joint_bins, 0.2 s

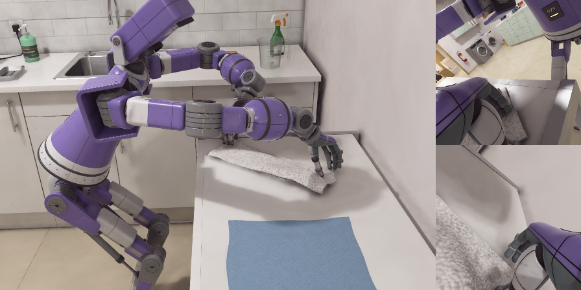R joints 131 39 -112 70 96 -37 -23, 708 -215 22, 24 -24 -94, 67 74 -2, 49, tips 15 15 124, 21 79 125, 4 79 125, -13 79 122. L joints 123 37 -98 98 -47 68 102, 422 29 23, -7 -10 -99, 60 79 -13, 48, tips 15 -15 124, 21 -78 125, 4 -79 125, -12 -79 122. Torso joints 339. Camera 375 -1399 712, 0 89 -45, 100 -2 -3

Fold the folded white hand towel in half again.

126 127 128 127 127 129 128 129 128 128 128 128 128 128 128 128 128 128 128 128 126 128 127 127 127 127 127 128 128 128 128 128 128 128 128 128 128 128 128 128 128
